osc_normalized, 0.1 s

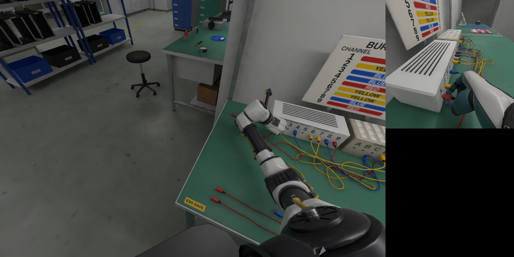R 414 -655 875, 35 -47 -81, -81 -59 0, 0, tips 13 37 123, 16 58 124, 7 45 63, -10 43 56, -22 42 51. Base. Head -25 44. Camera 85 -38 1435, 62 -30 -72, -42 -91 2

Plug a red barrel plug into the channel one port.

[0.004, -0.003, 0.002, 0.000, 0.000, 0.000, 1.00, 0.000, 0.000, 0.000, 0.000, 0.000, 0.000, 0.000, 0.000, 0.000, 0.000, 0.000, 0.000, 0.000, 0.000, 0.000, 0.000, 0.000, 0.000, 0.000, 0.000]
